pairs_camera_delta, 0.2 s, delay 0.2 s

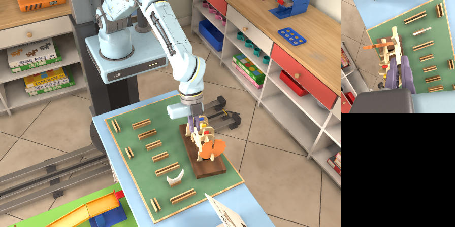R 78 44 1043, 13 90 41, -96 22 -19, 5. Camera 1021, 0 -68 -73

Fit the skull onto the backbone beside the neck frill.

position x=+48 y=+14 z=-32 rotation rx=+2.1 ry=+0.7 rz=+2.0 grip=-5
